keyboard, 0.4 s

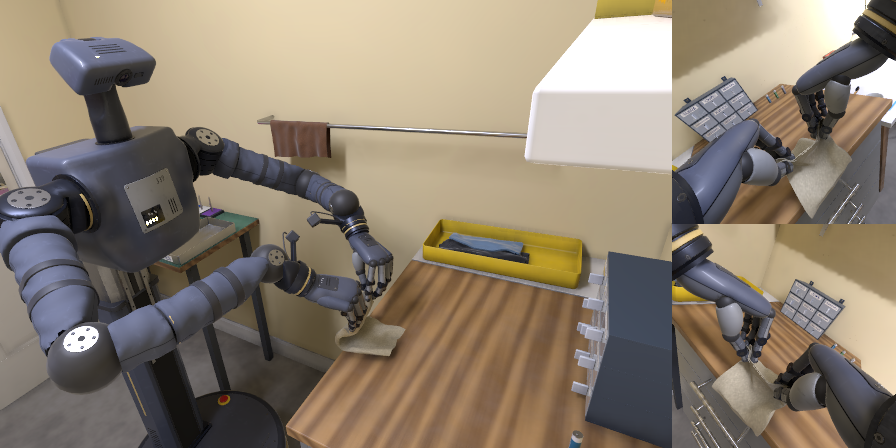R -7 543 672, 24 95 19, 97 -21 -15, 0, tips 15 38 125, 21 50 126, 3 47 125, -13 47 122, -28 49 110. L 31 542 739, -5 95 -30, -61 21 77, 0, tips 14 -42 124, 23 -52 126, 5 -51 126, -12 -47 122, -27 -49 109. Base. Camera 768, -4 44 90, 100 8 0

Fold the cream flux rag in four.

R> d17 f15 s6 i1 q1 j2 L> d16 f16 s6 i2 e1 j2
